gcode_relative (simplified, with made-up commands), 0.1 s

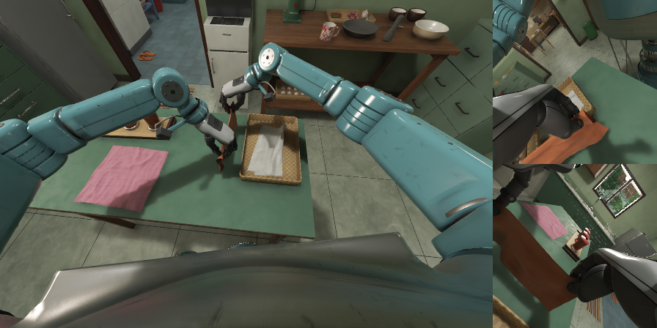R 619 -4 927, 11 10 -99, 18 98 12, 0, tips 16 46 121, 22 58 125, 4 58 123. L 430 44 928, 2 12 -99, 20 97 12, 0, tips 16 -44 122, 21 -58 125, 5 -59 124. Base. Camera 135 -7 1348, 51 -5 -86, -10 -100 0

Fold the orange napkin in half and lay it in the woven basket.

T1 G91 G1 X4.3 Y-10.5 Z-2.9 A0.2 B-0.4 C-0.1 S0.0
T2 G91 G1 X3.8 Y-10.8 Z-3.2
